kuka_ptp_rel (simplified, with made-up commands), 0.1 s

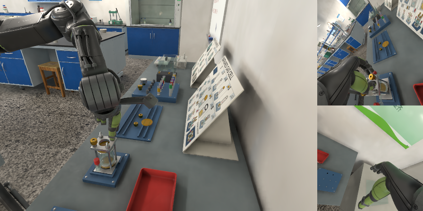R joints 117 37 -77 95 82 -98 57, 502 -149 423, 0 0 -100, 100 0 0, 96, tips 15 -12 123, 21 106 124, 4 106 125, -13 107 122, -28 104 102. L joints 105 27 -125 75 105 -110 162, 476 282 136, -14 1 -99, 55 -83 -9, 25, tips 15 -27 124, 24 -67 126, 6 -67 125, -10 -40 63, -21 -40 57. Torso joints 453. Base. Camera 787 -55 467, -38 79 -48, 90 44 1

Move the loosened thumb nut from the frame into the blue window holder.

L: PTP_REL {A1 0.74, A2 0.38, A3 -0.12, A4 2.71, A5 -2.35, A6 0.78, A7 -2.45}
L: GRIP(24.9)
